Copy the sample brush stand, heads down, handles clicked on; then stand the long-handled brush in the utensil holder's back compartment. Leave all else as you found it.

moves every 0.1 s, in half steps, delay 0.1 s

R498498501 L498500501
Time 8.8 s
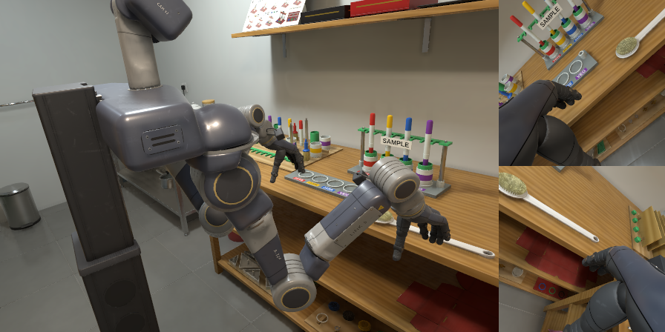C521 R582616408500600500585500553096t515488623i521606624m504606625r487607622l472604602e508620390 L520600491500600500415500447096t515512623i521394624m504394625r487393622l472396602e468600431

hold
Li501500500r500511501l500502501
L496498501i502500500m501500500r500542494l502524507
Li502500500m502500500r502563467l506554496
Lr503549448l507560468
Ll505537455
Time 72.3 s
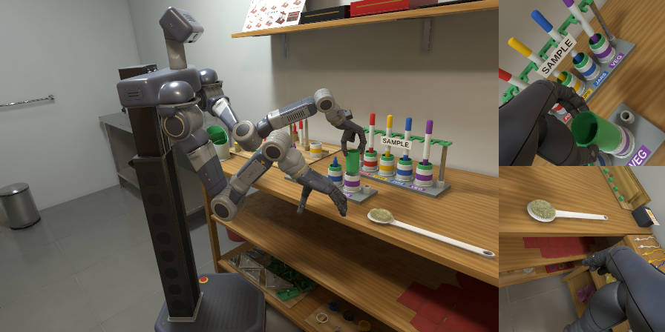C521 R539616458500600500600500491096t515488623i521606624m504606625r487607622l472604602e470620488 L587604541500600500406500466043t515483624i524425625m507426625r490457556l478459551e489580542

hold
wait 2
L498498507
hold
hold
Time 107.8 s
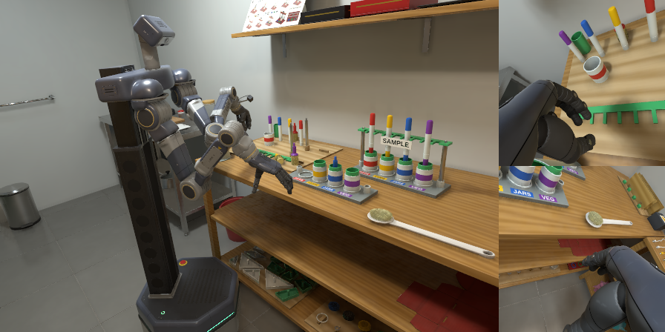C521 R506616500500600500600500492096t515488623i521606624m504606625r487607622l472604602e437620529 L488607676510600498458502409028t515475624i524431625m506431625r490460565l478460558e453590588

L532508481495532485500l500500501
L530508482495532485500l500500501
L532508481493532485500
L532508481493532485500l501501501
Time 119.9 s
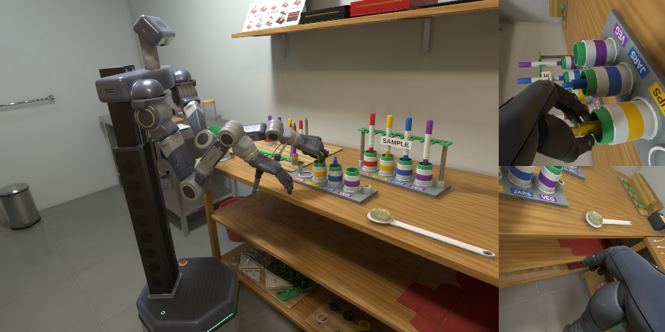C521 R506616500500600500600500492096t515488623i521606624m504606625r487607622l472604602e437620529 L562618572550568554423506563017t513470625i523438626m506439625r490457556l478459551e445595587

L497472503t501514500i500485500m500484500r500504503l500502505
L497446503t501521500i501479499m500478500r500501505
L494422513t501521500i501479499m500478500r500501503e502472480
L489410531498498501500t501513500r500499505l501500502e501468477
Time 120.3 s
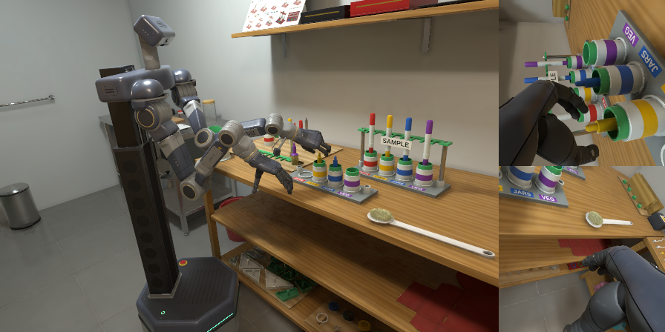C521 R507616500500600500600500492096t515488623i521606624m504606625r487607622l472604602e437620529 L562608573550567554423506563060t514491625i524415625m506416626r490459560l478461555e445592584

L480426561497494503500i500494500l501500502e495482485
L472450589495488504500e494496494
L469468605492482507500r500500502l500500502e497500499
L467482607490478507500e503498501
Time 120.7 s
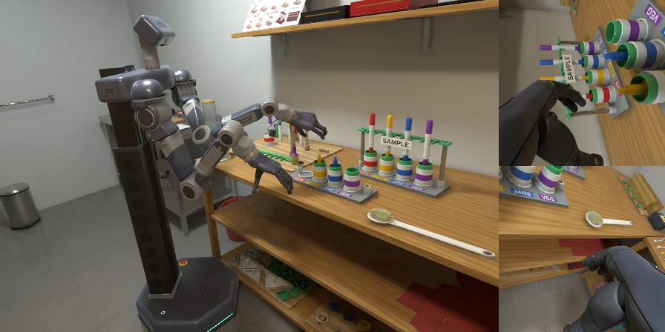C521 R506616500500600500600500492096t515488623i521606624m504606625r487607622l472604602e437620529 L557596590543571555418506557072t515497625i524409625m506410625r490459564l479461558e444590582

L467488607488474508500l500500502e509496501
L467490607486472509500r500501501e515490501
L470492608484470509500e524486503
L470492608484470509500e528482503
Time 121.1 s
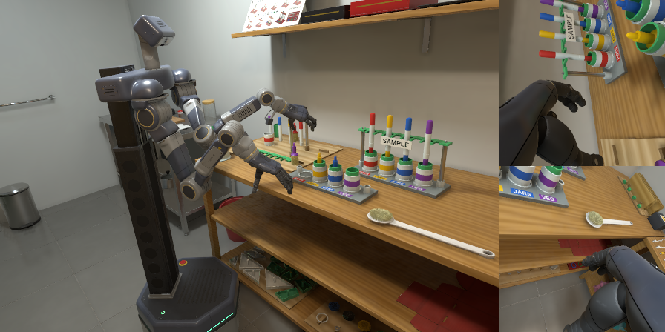C521 R506616500500600500600500492096t515488623i521606624m504606625r487607622l472604602e437620529 L550594613527580554408506538072t515497625i524409625m506410625r490460566l478461560e446588582

L468492609483470507500e533482506
L468490609483470506500e537480509
L468490609483470506500e542478514
L468492609482470504500e548474518
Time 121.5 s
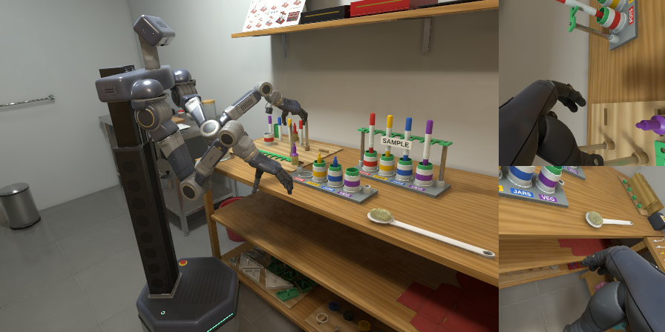C521 R506616500500600500600500492096t515488623i521606624m504606625r487607622l472604602e437620529 L543593637511587547401504516072t515497625i524409625m506410625r490460566l478461560e454584584

L468492609484470503500e551472521
L466492610484470503500e555468528
L466492610482470502500
L466492610481470500500
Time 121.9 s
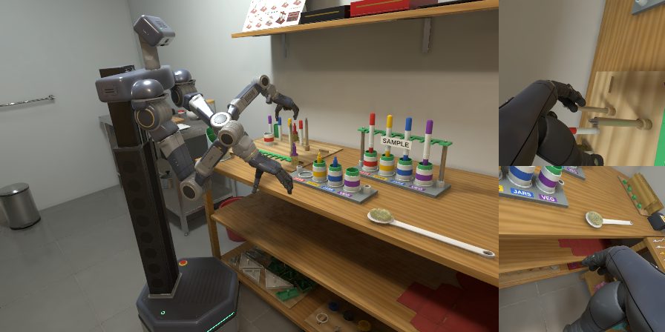C521 R507616500500600500600500492096t515488623i521606624m504606625r487607622l472604602e437620529 L536592660500593536400503492072t515497625i524409625m506410625r490460566l478461560e466577590

L466492610482470497500
L466492610482470497500e558464557
L466494610484470497500e554464564
L466494610484470495500e551466574
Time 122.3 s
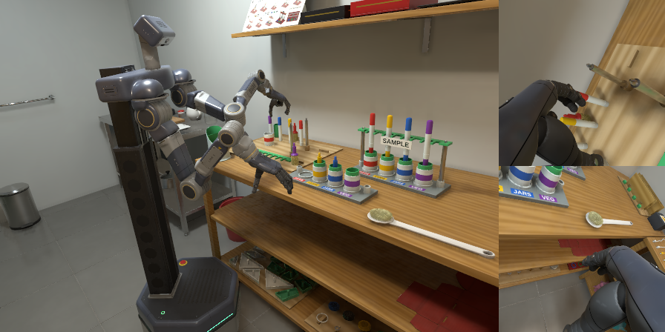C521 R506616500500600500600500492096t515488623i521606624m504606625r487607622l472604602e436620529 L529590684495597522405502470072t515497625i524409625m506410625r490460566l478461560e479570603

L464498610484470495500e547468580
L464502608483472493500e541470581
L465514606485472492500e532480586
L465530601487472492500e522494581
